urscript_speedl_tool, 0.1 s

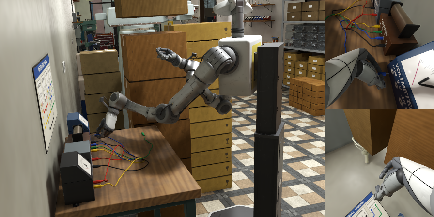R -34 196 1893, -75 -22 -63, -50 -45 74, 12, tips 16 31 122, 18 71 124, 7 47 80, -11 43 71. L -403 620 1752, -68 72 15, -25 -42 87, 0, tips 18 -38 122, 19 -61 124, 7 -48 69, -11 -46 62. Base. Camera 656, -2 27 96, 100 6 0

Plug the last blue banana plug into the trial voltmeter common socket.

speedl(in_tool([0.000, 0.000, 0.000, 0.00, 0.00, 0.00]), a=5) # right
rq_move(226) # right
set_thumb([0.000, 0.000, 0.000]) # right
set_index([0.000, 0.000, 0.000]) # right
set_middle([0.000, 0.000, 0.000]) # right
set_ring([0.000, 0.000, 0.000]) # right
speedl(in_tool([0.026, -0.001, 0.006, 0.10, 0.07, -0.12]), a=5) # left
rq_move(255) # left
set_thumb([0.000, 0.000, 0.000]) # left
set_index([0.000, 0.000, 0.000]) # left
set_middle([0.000, 0.000, 0.000]) # left
set_ring([0.000, 0.000, 0.000]) # left
set_base([0.000, 0.000, 0.00])
